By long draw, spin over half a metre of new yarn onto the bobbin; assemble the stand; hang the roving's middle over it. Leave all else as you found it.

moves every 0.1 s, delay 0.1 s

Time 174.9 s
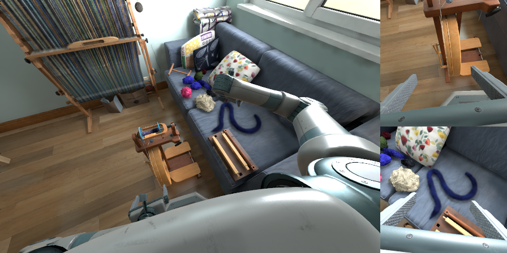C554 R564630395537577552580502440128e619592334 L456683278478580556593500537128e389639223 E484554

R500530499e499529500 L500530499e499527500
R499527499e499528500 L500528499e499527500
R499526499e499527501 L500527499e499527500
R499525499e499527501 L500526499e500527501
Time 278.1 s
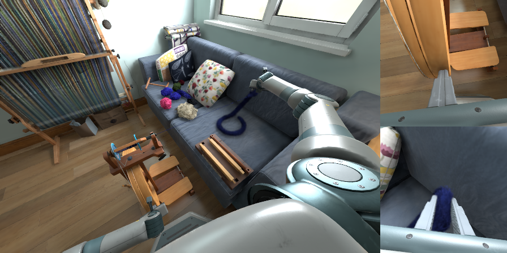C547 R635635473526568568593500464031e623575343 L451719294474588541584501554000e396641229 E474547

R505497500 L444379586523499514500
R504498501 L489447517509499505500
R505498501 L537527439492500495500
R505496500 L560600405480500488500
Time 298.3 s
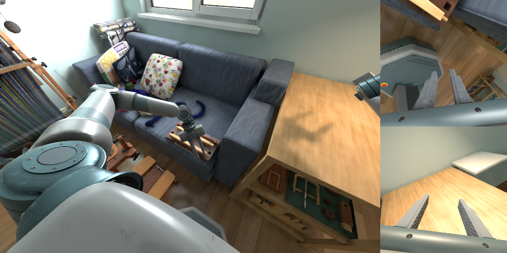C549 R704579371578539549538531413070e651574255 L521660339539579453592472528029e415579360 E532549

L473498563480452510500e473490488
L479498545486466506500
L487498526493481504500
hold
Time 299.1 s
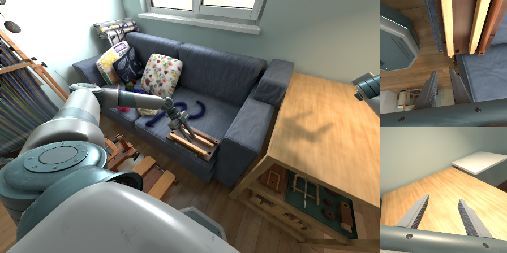C549 R704579371578539548538531413070e651574255 L511660364555574463555501583029e403575355 E532549

L503500504
L506503510
L511507520
L516512529
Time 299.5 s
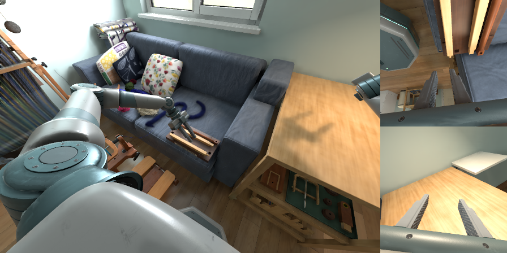C549 R704579371578539548538531413070e651574255 L511661366555574462556501583029e404576356 E532549

L521518537501499500500
L523524543
L523530542e548524513
L521534538e549525511
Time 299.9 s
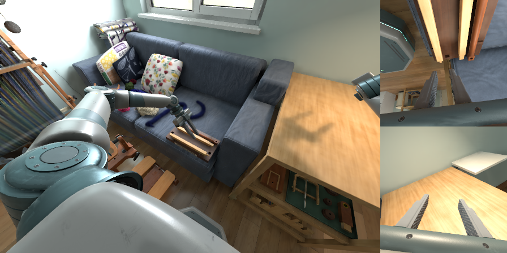C549 R704579371578539548538531413070e651574255 L517666376556574462555500583029e414581359 E532549

L517533530e544523508
L513529523e537521504
L508522515e528517502
L505515510e520512501
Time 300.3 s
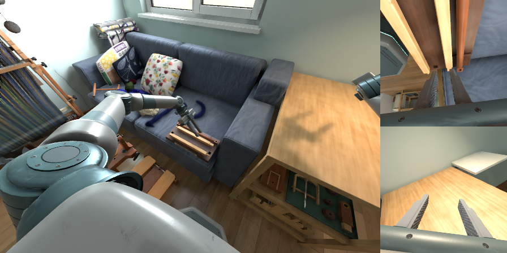C549 R704579371578539548538531413070e651574255 L523676387556574462555501583029e428588362 E532549

L503509505
hold
hold
L500499499
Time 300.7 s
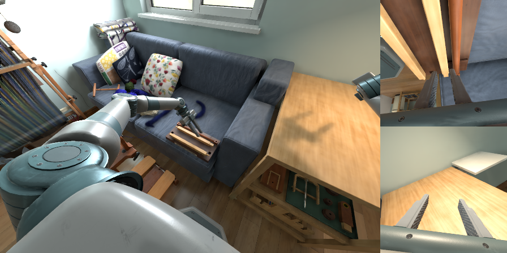C549 R704579371578539548538531413070e651574255 L524681390556574463555500583029e432591362 E532549

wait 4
L500498499
hold
hold
L501499498
L502502498
L503504497
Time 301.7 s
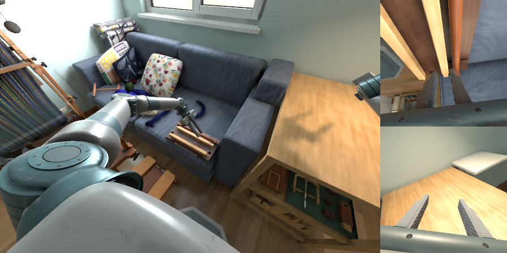C549 R704579371578539548538531413070e651574255 L524681390556574463555500584029e432591362 E532549

L503505497500500499500
L503505497
L503505497
L503505497
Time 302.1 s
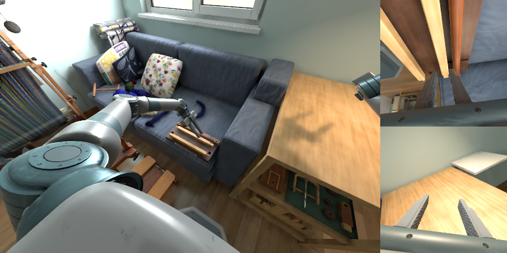C549 R704579371578539548538531413070e651574255 L525682389556574463555500583029e433592362 E532549

L503506497
L503506497
L504506497
L504505496
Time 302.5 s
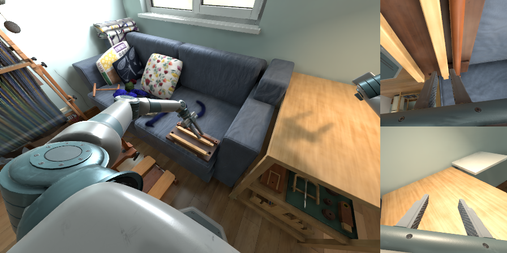C549 R704579371578539548538531413070e651574255 L526684388556574463555500583029e434594361 E532549

L504505496
L503505497
L503505497
L502506498
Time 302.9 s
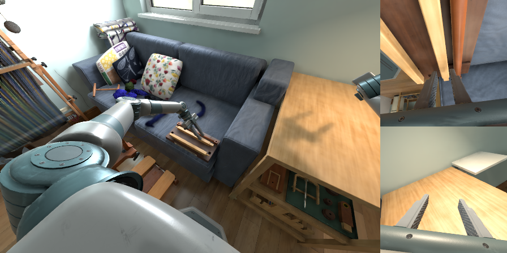C549 R704579371578539548538531413070e651574255 L528686388556574463555500584029e435595361 E532549

L501506498
L500507499
L500506499
L500506499
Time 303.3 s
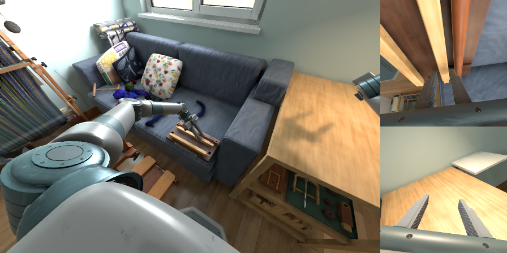C549 R704579371578539548538531413070e651574255 L528689387556574463555500583029e436597361 E532549

L500506499
L500506499
L500506500
L500506500
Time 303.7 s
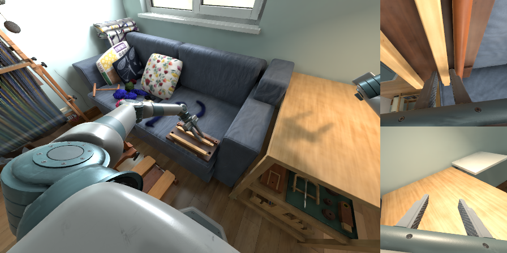C549 R704579371578539548538531413070e651574255 L528691387556574463555500583029e437598360 E532549

L500506499
L500506499
L500505499
hold
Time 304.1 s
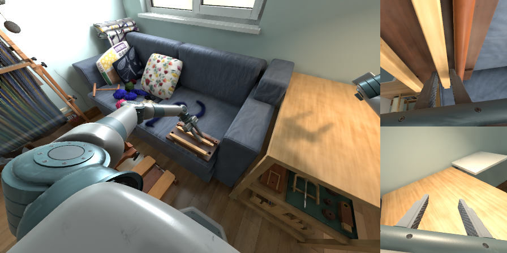C549 R704579371578539548538531413070e651574255 L528693387556574463555500583029e439600360 E532549

hold
hold
hold
L499498499500500500485
hold
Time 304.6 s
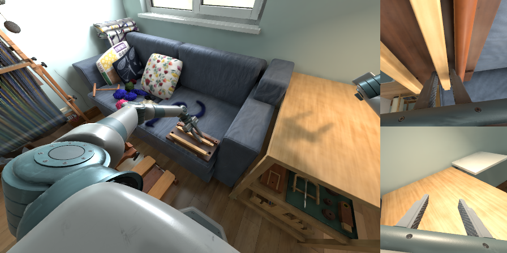C549 R704579371578539548538531413070e651574255 L528694387556574463555500584029e439600359 E532549

hold
L500499499
L500497499
L499494500e502495503
L498489501
L495481503501500502500
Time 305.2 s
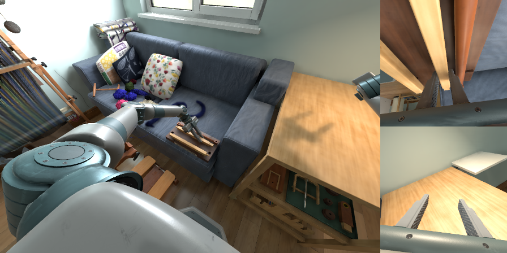C549 R704579371578539548538531413070e651574255 L528694387556574463555500584024e439600359 E532549

L491473505504500505500
L485465509507500510500
L478460512511500517500
L471457515515501524500
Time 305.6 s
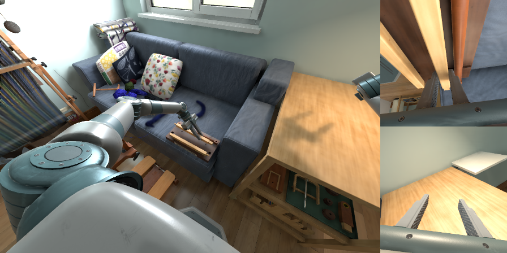C549 R704579371578539548538531413070e651574255 L525686389552579467555499584024e433589363 E532549

L464457516519501530500e494434518
L457459516522501534500
L450462515524500536500
L443466515525500538500
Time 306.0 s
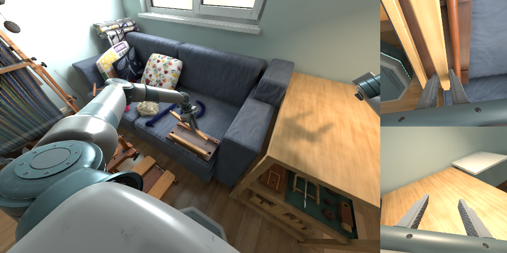C549 R704579371578539548538531413070e651574255 L516674393528594481556500583024e430574367 E532549

L439470515525500538500
L437474516525500538500e521471508
L437478517525500538500e528478508
L438482517525500538500
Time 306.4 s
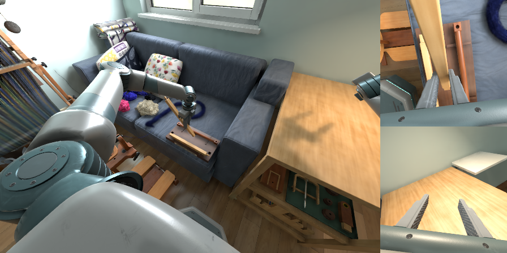C549 R704579371578539548538531413070e651574255 L495664399484598511556500583024e434558370 E532549

L441488518523500536500
L448497519521500533500
L457508519518500528500
L468517517514500521500e526533500
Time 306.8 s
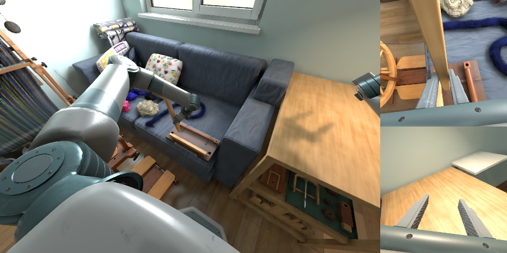C549 R704579371578539548538531413070e650574255 L479661404453583531555500583024e440557372 E532549

L479522513509500514500e519535498
L488522508
L495519503
L498516501
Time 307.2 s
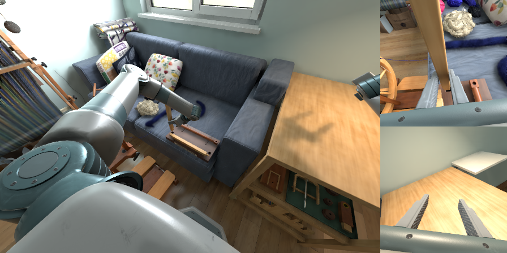C549 R704579371578539548538531413070e651574255 L470667409439568540555500583024e447567371 E532549

L500512499
L500509499
L500505499
hold
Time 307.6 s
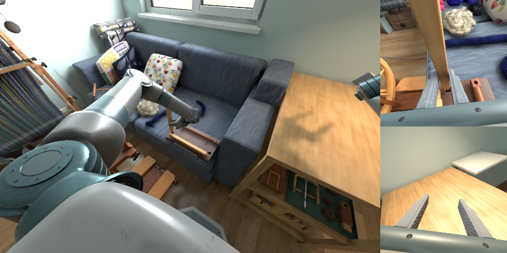C549 R704579371578539548538531413070e651574255 L470672409438567541555501583024e449570371 E532549

hold
hold
L500499499
L500501500
L500503501
